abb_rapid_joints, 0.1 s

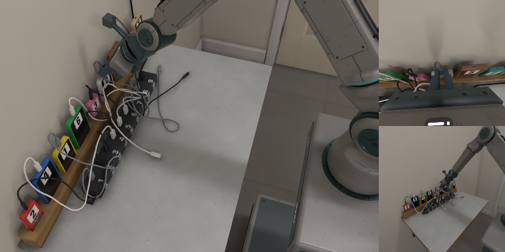R joints 23 40 18 104 12 -6 -26, 714 -83 149, 69 1 -72, 1 -100 0, 10. Torso joints 522. Base. Camera 281 528 891, 18 -55 -81, -95 -31 -1
MoveAbsJ [23.0,39.8,17.6,104.4,11.7,-5.8,-26.5], vmax, fine, tool0;
g_MoveTo 10.0;
Set_torso [522.2];
Set_base [0.0,0.0,0.0];

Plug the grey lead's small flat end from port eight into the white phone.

MoveAbsJ [23.0,39.7,17.5,104.3,11.7,-5.3,-26.4], vmax, fine, tool0;
g_MoveTo 0.0;
